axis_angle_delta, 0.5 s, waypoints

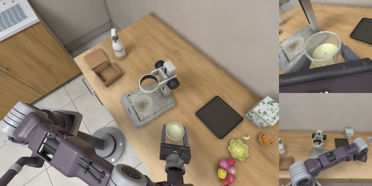R 556 91 91, 0 87 -50, 100 0 0, 75. Camera 479 -43 754, -14 40 -90, 98 15 -9

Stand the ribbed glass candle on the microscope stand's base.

position: -11.9 12.6 -0.2; rotation: -0.26 -0.03 -0.97 0.1; gripper: 6.5
